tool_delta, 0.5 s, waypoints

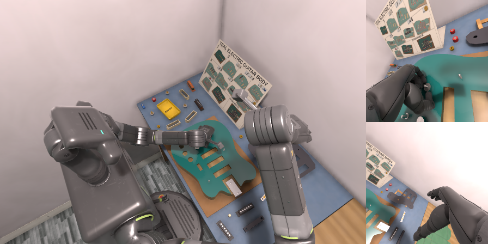R 207 551 280, 0 100 0, 86 0 51, 96, tips 15 -12 123, 21 106 124, 4 106 125, -13 107 122, -28 104 102. L 44 1020 539, 1 100 0, -42 0 -91, 15, tips 17 -26 107, 17 -68 108, 6 -44 74, -10 -40 66, -21 -39 59. Base. Camera 1890, -7 84 54, 100 9 0

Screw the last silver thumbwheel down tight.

R501500500500500500500 L501501500500499501493t500495500i500504500m501500500r500500500l501500500
